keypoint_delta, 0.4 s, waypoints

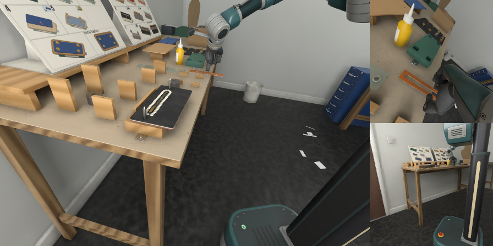R 133 256 830, 1 100 3, 19 -3 98, 22, tips 16 21 106, 17 73 107, 6 44 75, -10 40 66, -21 39 60. Base. Camera 1075, 5 57 82, 100 -8 0

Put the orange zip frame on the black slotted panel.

R492523501501501505499501497t500500500i500500500m500500500r500500501l500500500 B500500500
